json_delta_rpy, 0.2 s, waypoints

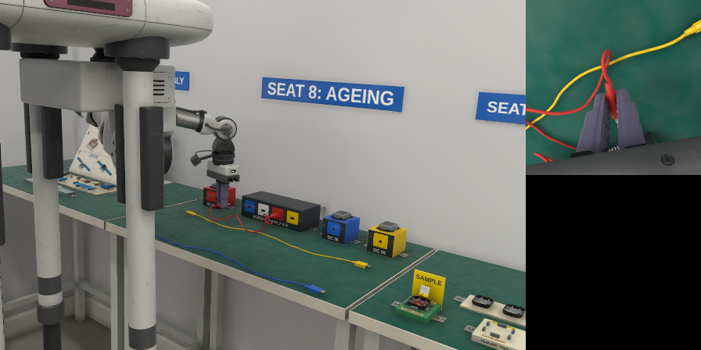R 672 167 61, 1 -2 -100, 28 96 -1, 9. Base. Camera -433 -840 466, 77 60 -21, 62 -78 5

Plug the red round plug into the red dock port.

{"arm": {"position": {"x": 15.8, "y": 53.5, "z": -1.9}, "rotation": {"roll": 0.2, "pitch": 0.0, "yaw": 8.0}, "grip": 0.00}}
